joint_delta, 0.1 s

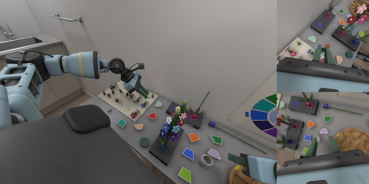R joints 128 43 -104 128 -114 62 58, 474 -100 147, 41 28 -87, 56 -83 0, 38. L joints 112 81 -94 114 -71 45 -36, 495 315 138, 37 -57 -73, -84 -54 0, 13. Torso joints 398. Base. Head 44 42. Camera 177 58 523, 53 52 -67, 70 -71 0

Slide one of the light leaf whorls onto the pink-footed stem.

R500500500500500499500500 L567425468480490505559487 B500500500
